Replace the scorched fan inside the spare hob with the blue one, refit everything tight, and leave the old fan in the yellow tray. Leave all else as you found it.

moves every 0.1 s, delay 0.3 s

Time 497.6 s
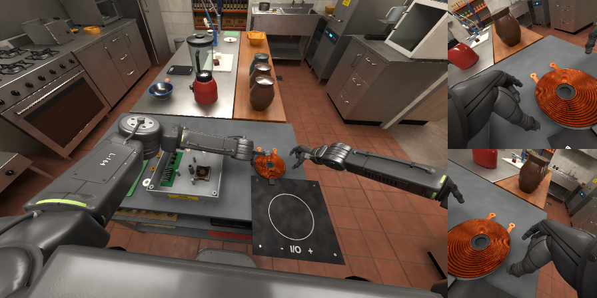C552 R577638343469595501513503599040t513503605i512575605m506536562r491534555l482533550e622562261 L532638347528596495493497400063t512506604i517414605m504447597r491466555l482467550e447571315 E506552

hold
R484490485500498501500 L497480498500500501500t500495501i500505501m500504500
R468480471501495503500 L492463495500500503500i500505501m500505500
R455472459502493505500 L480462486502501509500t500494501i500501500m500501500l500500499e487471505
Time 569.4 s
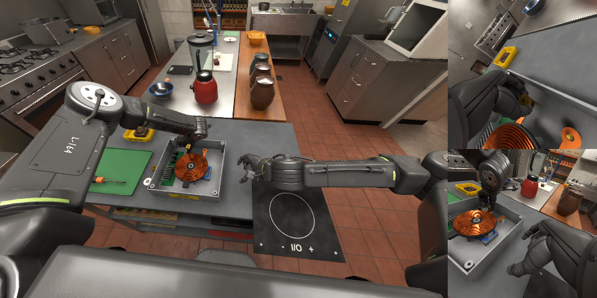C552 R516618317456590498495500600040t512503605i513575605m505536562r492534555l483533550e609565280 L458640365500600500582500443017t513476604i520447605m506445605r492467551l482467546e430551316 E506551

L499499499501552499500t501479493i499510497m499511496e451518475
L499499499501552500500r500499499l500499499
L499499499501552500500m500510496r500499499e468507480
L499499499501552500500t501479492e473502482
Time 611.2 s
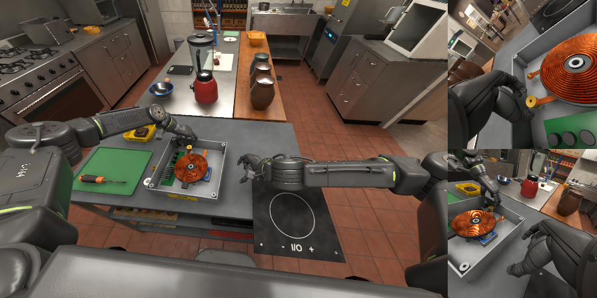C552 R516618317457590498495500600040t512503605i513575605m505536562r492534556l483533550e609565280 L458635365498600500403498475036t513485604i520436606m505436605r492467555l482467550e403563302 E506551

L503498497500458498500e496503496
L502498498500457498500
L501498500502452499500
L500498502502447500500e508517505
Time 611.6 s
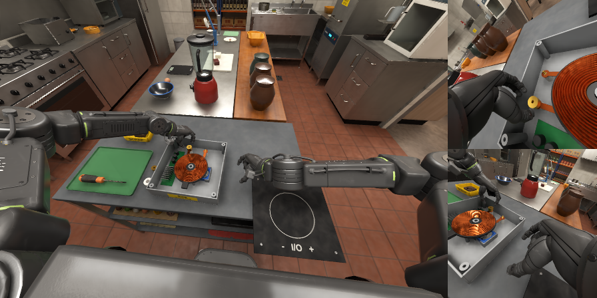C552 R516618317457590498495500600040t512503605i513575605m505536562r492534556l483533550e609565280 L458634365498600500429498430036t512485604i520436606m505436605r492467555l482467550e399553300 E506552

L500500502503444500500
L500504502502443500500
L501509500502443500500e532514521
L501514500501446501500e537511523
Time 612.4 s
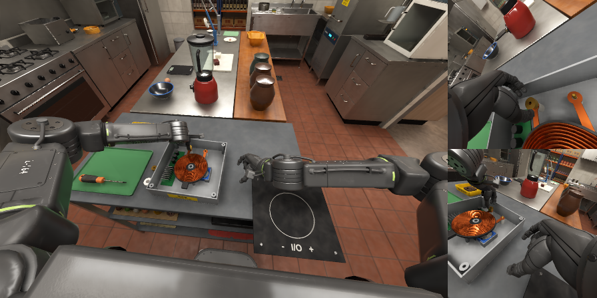C552 R516618317457590498495500600040t512503605i513575605m505536562r492534556l483533550e609565280 L459637365501600499532499405036t512485604i520436606m505436605r492467555l482467550e407563305 E506551

hold
L499500499
hold
hold
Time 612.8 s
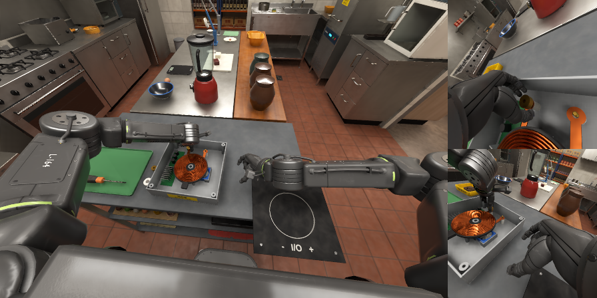C552 R516618317457590498495500600040t512503605i513575605m505536562r492534556l483533550e609565280 L459641365500600500560500420036t512485604i520436606m505436605r492467555l482467550e415563309 E506551

Lt500497500i500505499m500503500
Lt500491500i500511499m500509500
Lt500498500i500502499m500502500
Lt501493499i500503499m500503499r500500499
Lt501486497i499505499m500505498r500500498l501500498
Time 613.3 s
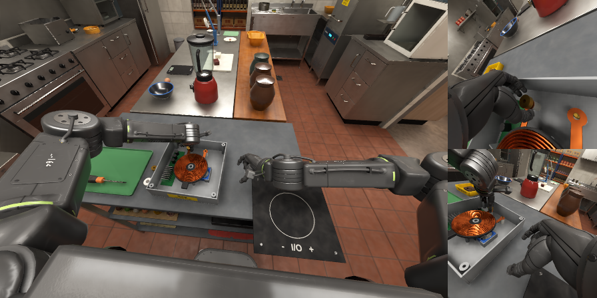C552 R516618317457590498495500600040t512503605i513575605m505536562r492534556l483533550e609565280 L458641365500600500561500420035t512485604i520437606m505437605r492467555l482467550e415563309 E506552

Lt502478494i499511498m500510497r500500497
Lt502480494i499509498
Lt502480493i499509497m500507498r500500498l501500498
Lt503480493i499510497r500500498
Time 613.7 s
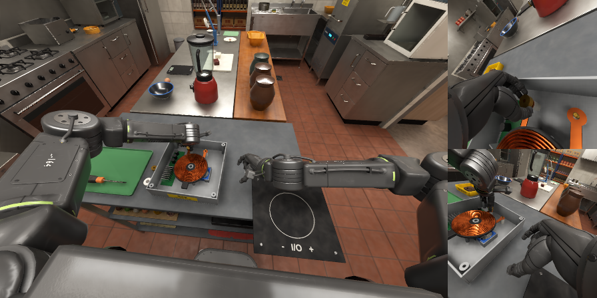C552 R516618317457590498495500600040t512503605i513575605m505536562r492534556l483533550e609565280 L458641365500600500560500420023t513479604i520444604m505442604r492467555l482467549e415563309 E506551

Lr500500498l500500498
Lr500500498l500500498
Lr500500498
hold
Lr500499498l500499498
hold
L499499500500502500500
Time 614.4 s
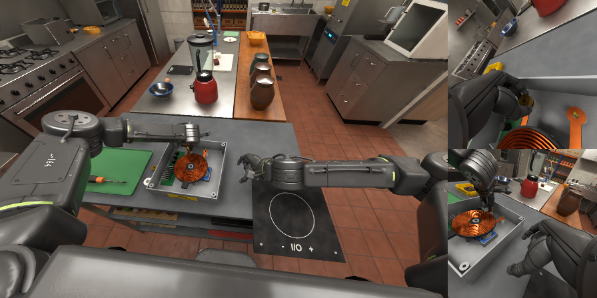C552 R516618317457590498495500600040t512503605i513575605m505536562r492534556l483533550e609565280 L459641365500600500560500420017t512476604i520446604m505447604r492467550l482467545e415563310 E506552

L499499500500509500500
L499499500500518500500r500499499l500499499
L499499500500528500500
L500499500500535500500e480492490
L500499500500540500500
L500499500500542500500r499499499
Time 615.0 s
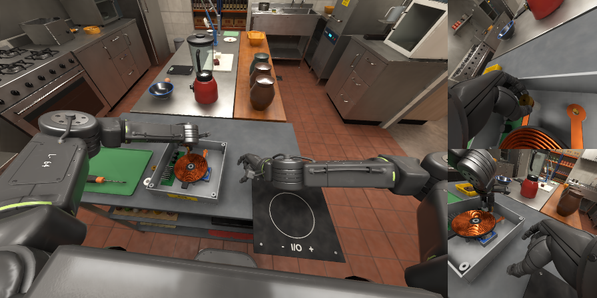C552 R516618317457590498495500600040t512503605i513575605m505536562r492534556l483533550e609565280 L458641365500600500554500416017t513476604i520446604m505447604r492466548l482466543e413562309 E506551

L500499500500542500500e480489488
L500499500500543500500
L500499500500543499500
L500500500500541499500
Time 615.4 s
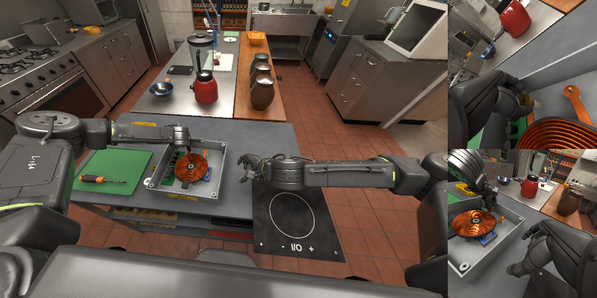C552 R516618317457590498495500600040t512503605i513575605m505536562r492534556l483533550e609565280 L459641365500600500517500401017t513476604i520446604m505447604r492465547l482465543e407560306 E506551

L501500500500537499500t499481493i498512496m501504498e497490498
L502500500500530500500e500493500
L503500500500520500500t496482494i498514496
hold
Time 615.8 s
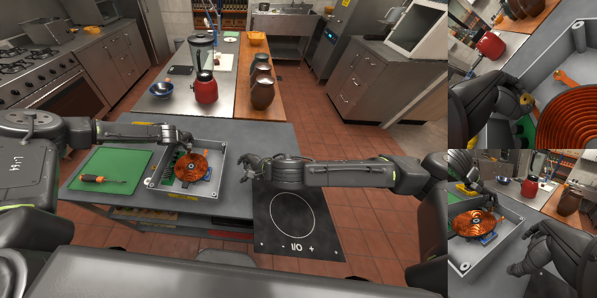C552 R516617318457590498495500600040t512503605i513575605m505536562r492534556l483533550e610565281 L458641365500600500471500404016t516475604i520444605m504448604r491464547l482465542e402556303 E506552

L503500499
hold
Lt495482493
hold
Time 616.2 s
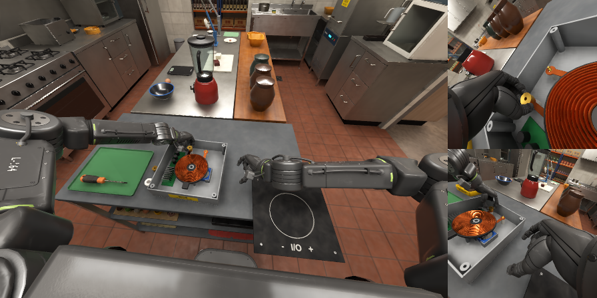C552 R516619318457590498495500600040t512503605i513575605m505536562r492534556l483533550e609566280 L458642365500600501448501415016t517475604i520444605m505449604r491464547l482465542e402556302 E506551

L503500499499502500500
L503500499499508500500t494482494e505495504
L503500498499515500500e506494505
L503500499499522501500e505499504
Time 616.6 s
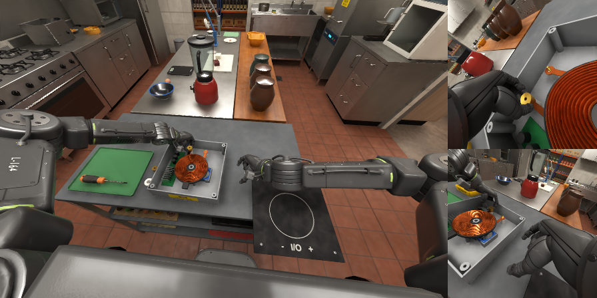C552 R516619318457590498495500600040t512503605i513575605m505536562r492534556l483533550e609566280 L458642365500600501447501415016t516475604i520444605m505449604r491464547l482465542e402556302 E506551

L503501499499527501500
L503500499500530501500
L503500498500532500500
L502500498500533499500
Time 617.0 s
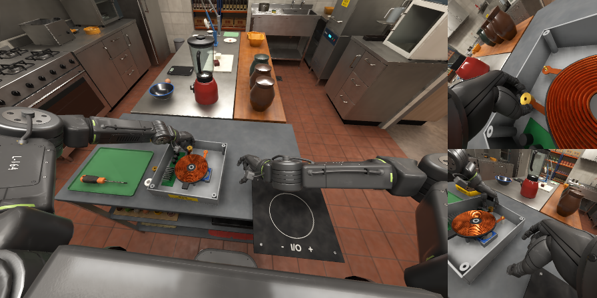C552 R516619317457590498495500600040t512503605i513575605m505536562r492534556l483533550e609566280 L458642365500600500437500422016t514475604i520444605m505448604r491464547l482465542e402555303 E506551

L501499498500534498500
L501499498500534498500
L501500498500533499500
L501500498500533499500e521513511
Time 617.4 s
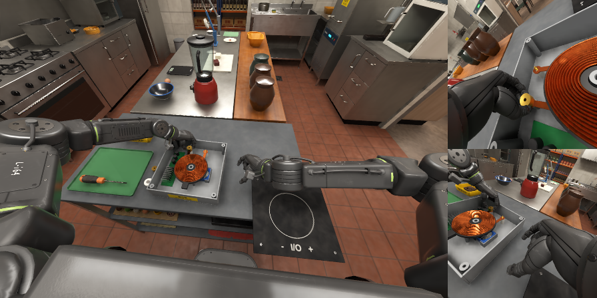C552 R516619317457590498495500600040t512503605i513575605m505536562r492534556l483533550e609566280 L458642365499600500415499447016t511475604i520445605m505448604r491464547l482465542e401562301 E506552

L501499498500533500500
L500499498500533500500
L500499497500531500500
L500500497500528500500
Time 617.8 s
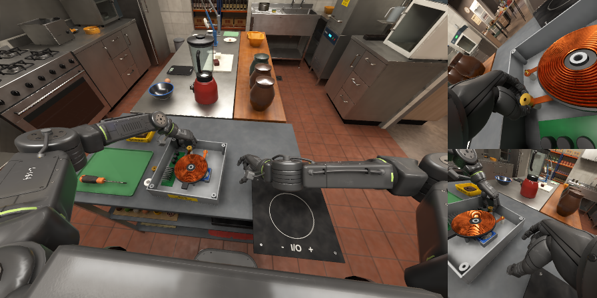C552 R516619317457590498495500600040t512503605i513575605m505536562r492534556l483533550e609566280 L458642365500600500402500480016t511475604i520445605m505447604r491464547l482465542e405568302 E506552

L500499497500522500500e526502513
L500499496500515500500
hold
hold
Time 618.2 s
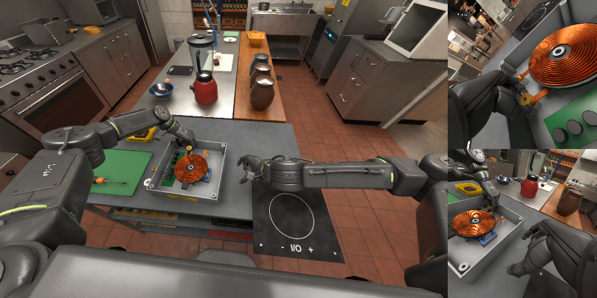C552 R516619317457590498495500600040t512503605i513575605m505536562r492534556l483533550e609566280 L458642365500600500401500514017t513475604i520444605m505448604r491464547l482465542e413571306 E506551

hold
hold
L500498498500500500500
Lt495482493i498514495m501503499
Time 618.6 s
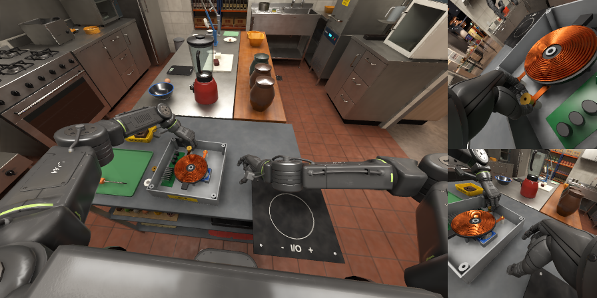C552 R516619317457590498495500600040t512503605i513575605m505536562r492534556l483533550e609566279 L459642365501600500404501526017t515475604i520444605m504448604r491464547l482465542e416571308 E506551

hold
hold
hold
L500499498500500500500
Lt494482493
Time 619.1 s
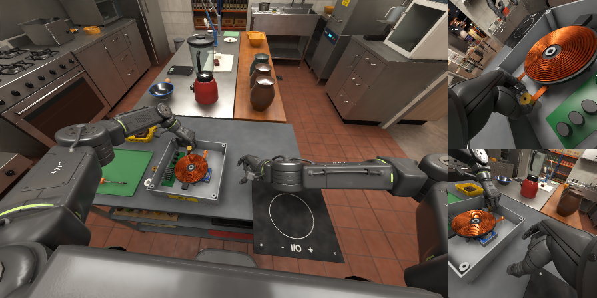C552 R516619317457590498495500600040t512503605i513575605m505536562r492534556l483533550e609566280 L459642365501600500404501526016t515475604i521444605m504448604r491464547l482465542e417571308 E506552

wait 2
Lt496489496i498509497m501502499
Lt499498500i500501500m500501500
Lt500501500i500499500m500499500
Lt500501500i500499500m500498500
Lt500501500i500498500m500497500
Lt500502500i500497500m500497500
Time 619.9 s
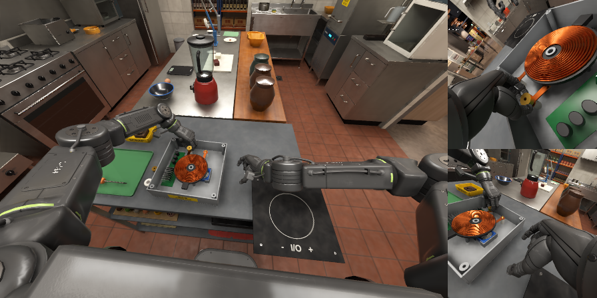C552 R516619317457590498495500600040t512503605i513575605m505536562r492534556l483533550e609566280 L459642365502600500404501526017t515476604i520443605m504448604r491464547l482465542e417571308 E506552

Lt499507500i500493500m500491501r500500501l500501502
Lt498507500i500495500m501490501r500501503
Lm501493501r500502506l501502505
hold
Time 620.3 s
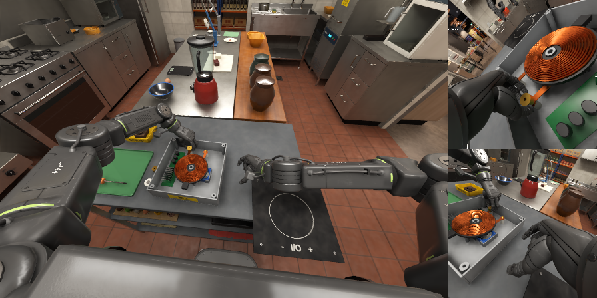C552 R516619317457590498495500600040t512503605i513575605m505536562r492534556l483533550e609566280 L459642365501600500404501526022t515478604i521441605m504445604r491464547l482465542e417571308 E506552

Li499500500r500500503l500500502
Lr500500502l500500501
Ll500500501
Lr500500502l501501502
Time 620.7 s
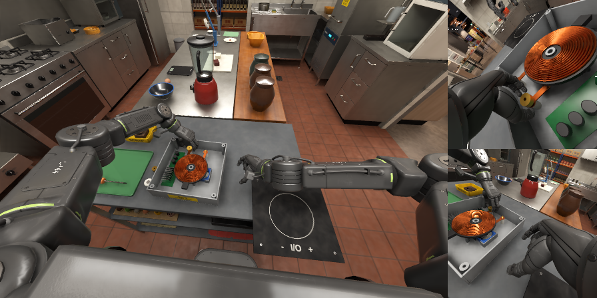C552 R516619317457590498495500600040t512503605i513575605m505536562r492534556l483533550e609566280 L459642365501600500404501526036t513485604i521436605m505436605r491466552l482467547e417571308 E506552

Ll501500501
Lr500500502l501500501
Ll500500501
hold
Ll500500501
L501499498500500501500
hold
L501499498500501501500
hold
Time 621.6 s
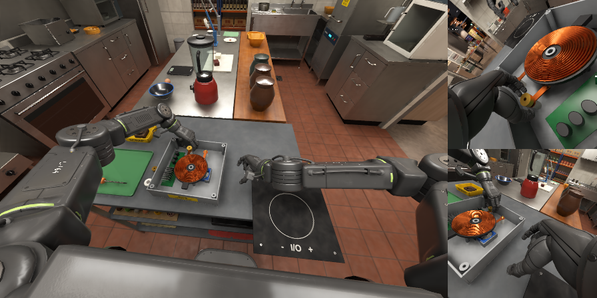C552 R516619317457590498495500600040t512503605i513575605m505536562r492534556l483533550e609566280 L459642365501600500404501526036t513485604i520436605m505436605r491466556l482468550e417571308 E506552

hold
hold
L500486498
L500473498500499500500t500502500i500499500m500498500
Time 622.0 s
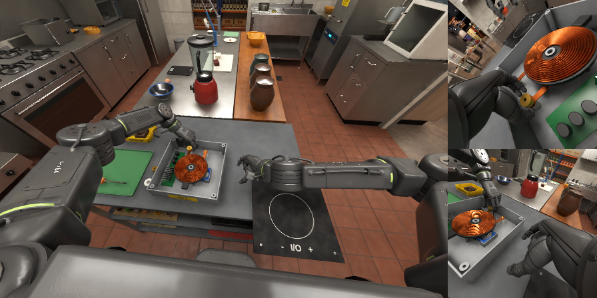C552 R516619317457590498495500600040t512503605i513575605m505536562r492534556l483533550e609566280 L459642365500600500404500527036t513485604i520436605m505436605r491466556l482467550e417571308 E506552

L497461497500496500500
L493458494500491500500
L484468489500481500500i500499500e462478482
L475481484500471500500
L469492481500463499500
